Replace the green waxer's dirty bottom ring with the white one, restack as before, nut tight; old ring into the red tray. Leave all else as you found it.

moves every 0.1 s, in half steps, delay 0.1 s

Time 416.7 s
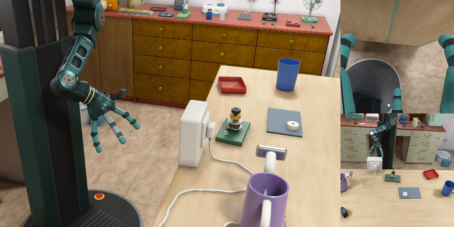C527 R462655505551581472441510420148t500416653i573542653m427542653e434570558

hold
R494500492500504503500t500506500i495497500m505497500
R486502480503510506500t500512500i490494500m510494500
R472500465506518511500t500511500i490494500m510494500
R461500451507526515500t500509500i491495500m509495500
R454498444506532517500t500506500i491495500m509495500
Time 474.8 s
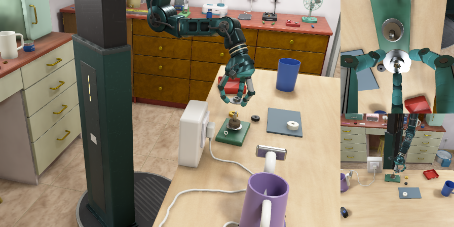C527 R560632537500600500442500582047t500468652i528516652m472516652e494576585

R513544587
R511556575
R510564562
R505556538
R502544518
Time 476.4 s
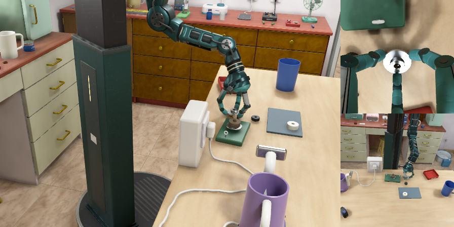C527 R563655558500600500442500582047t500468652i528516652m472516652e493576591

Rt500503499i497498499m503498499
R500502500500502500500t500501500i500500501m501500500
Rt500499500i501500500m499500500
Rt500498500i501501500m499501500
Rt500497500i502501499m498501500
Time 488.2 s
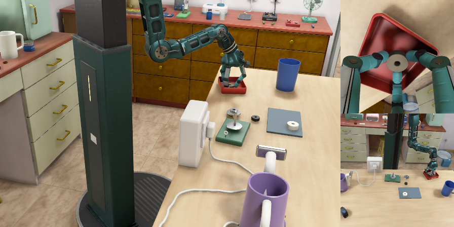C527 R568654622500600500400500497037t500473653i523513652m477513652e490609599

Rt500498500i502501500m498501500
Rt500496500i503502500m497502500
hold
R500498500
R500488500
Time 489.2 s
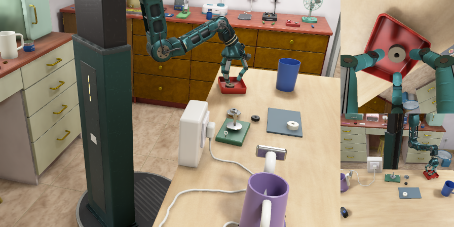C527 R568645621500600501400501498051t500466653i529517653m471517652e491609600

R544484412499518501500
R549490403499522501500
R551494399500522500500
R551496399499522499500
R551496399499524499500
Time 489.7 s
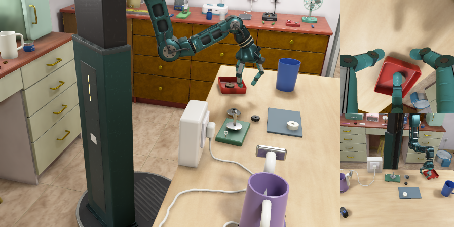C527 R580642597500600501401500516052t500466653i530517653m470517652e500607597

R549496400499524499500
R549498400499522499500
R551500399499522499500
R551500399500524500500
R551500399497524500500
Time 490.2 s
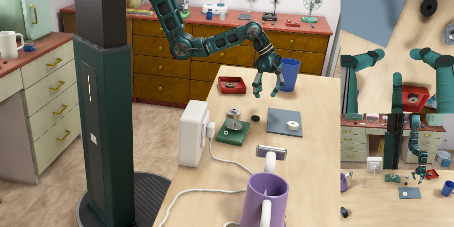C527 R594641570500600501407500536052t500466653i530517653m470517652e513603589

R549502400497522500500
R549504400499522499500
R548506402499524499500
R546508406499522499500
R538510426499518499500
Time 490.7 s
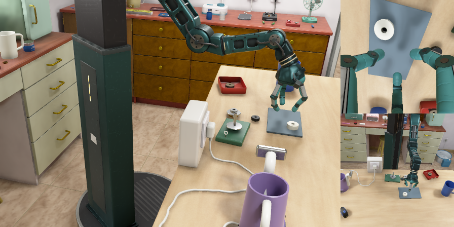C527 R607642543500600500417499555052t500466653i530517653m470517652e529592577

R526512450499516499500
R512508476
R504502493
hold
hold
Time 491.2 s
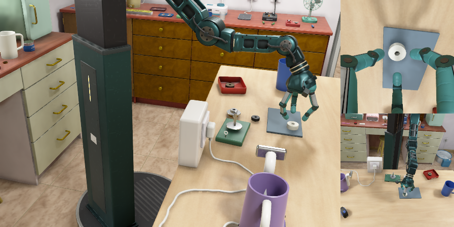C527 R611644534500600500422500563052t500466653i530517653m470517652e537583571

hold
hold
R501500501
R501500501
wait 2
R500522500
R499542499t500503500i497499500m502499500
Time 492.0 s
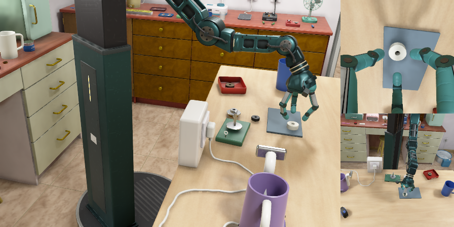C527 R612644534500600500422500562052t500466653i530517653m470517652e537583571

R499546499t500509500i493496500m507496500
R501536499t500504500i498499500m503499500
R500520500t500505498i494496498m506496498
R500508500t500503500i498499500m502499500
Rt500505500i496498500m504498500
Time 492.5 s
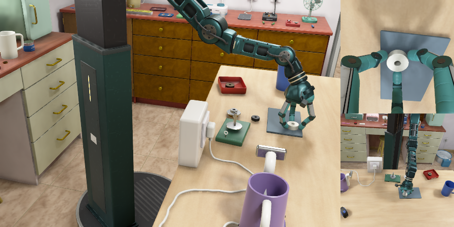C527 R612654534500600500422500562041t500472652i525515652m475515652e538581570

Rt500498501i501501501
Rt500501500i499499500m501500500
R500500500t500504498i495497498m504497498
Rt500507498i493496497m506497497
Ri492496497m507496497
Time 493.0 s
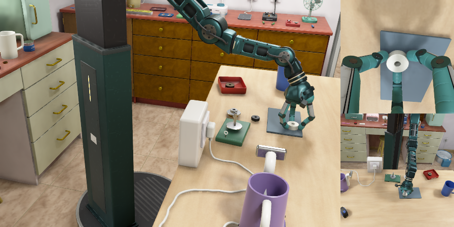C527 R612654534500600500422500562036t500474653i524514653m477513652e538581570

R499498499
Rm506497498
hold
hold
R500478500t500504499i496498499m503498499
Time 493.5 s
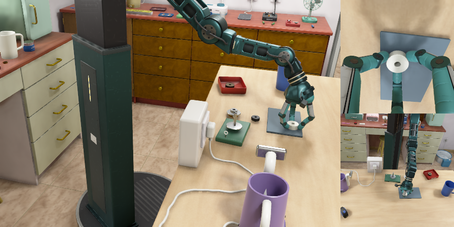C527 R611654534500600500422500562035t500475652i523513652m478513652e538581570

R497456500500502500500
R476442496500504500500
R450438491500508500500i495497498
R425444486500510500500
R408452483500512500500i494497498m505497499
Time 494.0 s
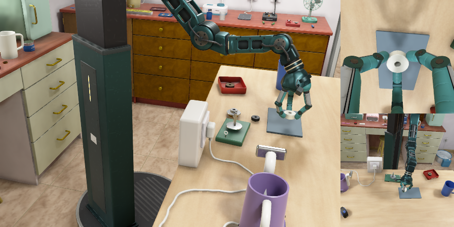C527 R605641532501600499425501566035t500475653i523513652m478513652e532587571

R399464483501514501500t500505498i493497498m506497498
R396470481501514501500
R395474479500514503500
R395476479500514503500
R398482479501516501500i493497497
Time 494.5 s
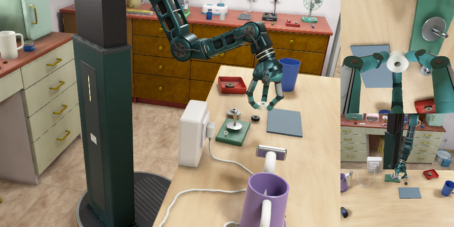C527 R578632528501600499433501574035t500475652i523513652m478513652e515599573

R402486481501514501500
R422494486500512503500
R446500490500510503500
R474502495i494498498m505498498
Rt500504499i495498499m504498499
